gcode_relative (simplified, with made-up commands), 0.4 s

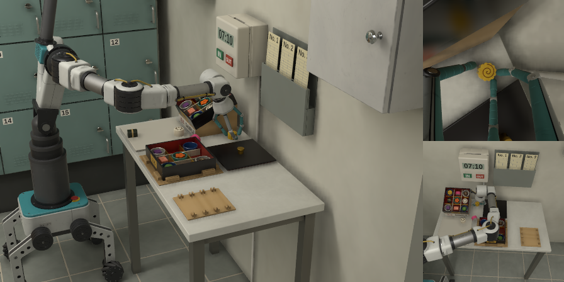R 708 -453 16, 41 11 -90, 53 -84 14, 37, tips 0 -47 200, 12 7 200, -12 7 200. Base. Camera -275 -2468 1047, 36 83 -43, 92 -40 0

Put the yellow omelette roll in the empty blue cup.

G91 G1 X0.0 Y0.0 Z0.0 A0.0 B0.0 C0.0 S12.2
M100 (thumb) 0.0 12.8 -0.4
M100 (index) -5.1 -2.6 -0.3
M100 (middle) 3.9 -2.0 0.0
